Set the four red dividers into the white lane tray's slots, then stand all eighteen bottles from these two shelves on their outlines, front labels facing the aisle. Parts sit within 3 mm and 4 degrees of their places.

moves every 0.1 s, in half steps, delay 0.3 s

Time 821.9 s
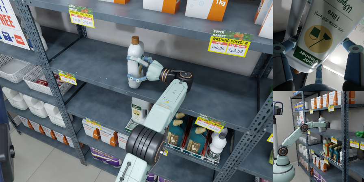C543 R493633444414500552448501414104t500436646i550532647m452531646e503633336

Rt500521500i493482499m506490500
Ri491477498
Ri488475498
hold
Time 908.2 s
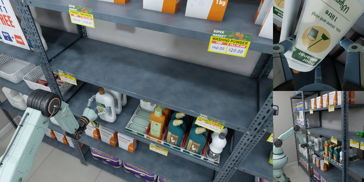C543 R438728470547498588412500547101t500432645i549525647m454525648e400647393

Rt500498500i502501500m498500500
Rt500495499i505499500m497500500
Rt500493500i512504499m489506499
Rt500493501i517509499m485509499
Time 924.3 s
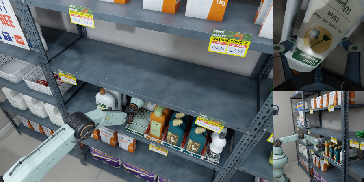C543 R510727495547499588412500547100t500434646i547527647m454526647e433678387

R500482500
R500482500
hold
hold
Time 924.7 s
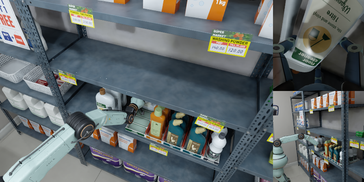C543 R510727495547500588412500547100t500433645i548526647m454525647e433677387

hold
R498492500
hold
R498490498
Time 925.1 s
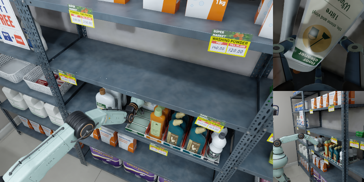C543 R510726495547500588412500547099t500433645i549524647m456525647e432676387

hold
hold
hold
R498496500498500496500
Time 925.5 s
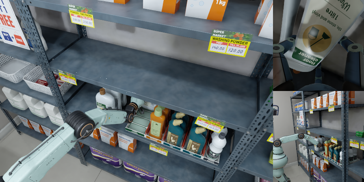C543 R510725495547500588412500547099t500433645i549524647m456525647e432676387

hold
R498496498
R496498496
R494500495500498500500
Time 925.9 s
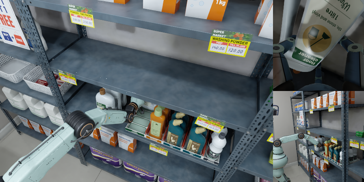C543 R510725495547500588412500547099t500433645i549524647m456525647e432676387

R490502495
R492502495
hold
R498496498
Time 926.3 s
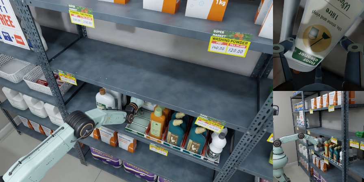C543 R510726494547500588412500547099t500433645i549524647m456525647e432676387

hold
hold
hold
hold
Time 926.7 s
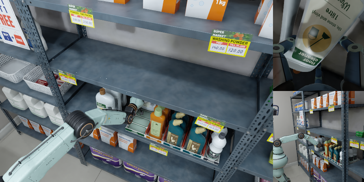C543 R509727494547500588412500547099t500433645i549524647m456525647e432675387

hold
hold
hold
R498494498
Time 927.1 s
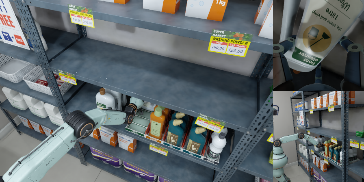C543 R509727494547500588412500547099t500433645i549524647m456525647e432675387

hold
R498494498
hold
hold
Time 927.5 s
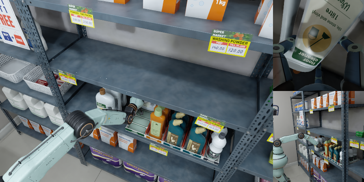C543 R509727494547500588412500547099t500433645i549524647m456525647e432675387

R498490500498500498500
R498486500
R498488500500502498500
R498494498500504500500
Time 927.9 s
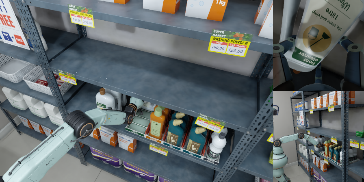C543 R509727494547500588412500547099t500433645i549524647m456525647e432675387

hold
R498494500498502498500
hold
hold
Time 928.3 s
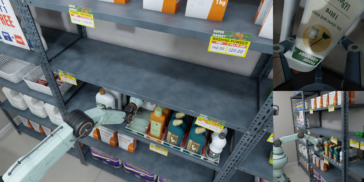C543 R509726494548500588412499548099t500433645i549524647m456525647e432674387

hold
hold
hold
R498496498
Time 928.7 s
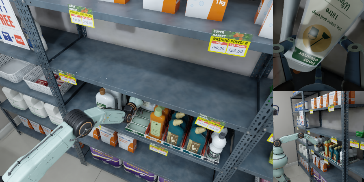C543 R508726494549501587413499549099t500433645i549524647m456525647e431674387

R498500500
R498502500
hold
R500498498
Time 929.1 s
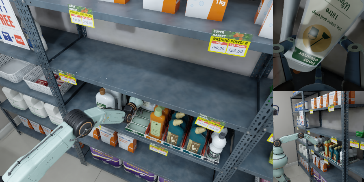C543 R508726494549500587413499549099t500433645i549524647m456525647e431674387

hold
R498498498
hold
hold
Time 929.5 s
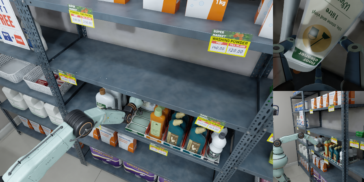C543 R508727494549500587413499549099t500433645i549524647m456525647e431675388

hold
hold
R500492500
R500490500
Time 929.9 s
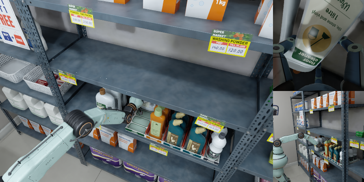C543 R508727494549500587413499549099t500432645i549524647m456525647e431675388

R500488500502500500500
hold
R500494500
R500500500
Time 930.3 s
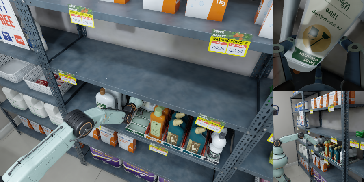C543 R508727494549501587413499549099t500432645i549524647m456525647e431674387

R500502498
R500498498
hold
hold
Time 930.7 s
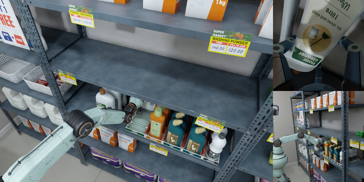C543 R509727494549500587413498549099t500432645i549524647m456525647e431675388

R498498500
hold
hold
Rt500489499i512507500m486508500
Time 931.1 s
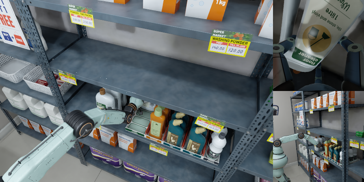C543 R509727494549500587413498549099t500432645i549524647m456525647e432675388

Rt500487498i516509498m481511497
Rt500485497i519511496m480512497
R500506500500500502500t500484495i514509497m486509497
Rt500485495i502501501m498502501
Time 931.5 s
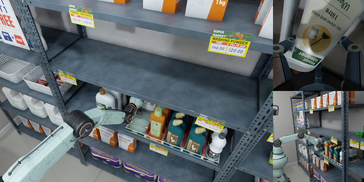C543 R509727494549500587413498549101t500431645i550524647m455526647e431675388

Rt500485494i495497502m504498502
R504506496t500491496i492496502
Rt500501499i495497501m504497501
Rt500511503
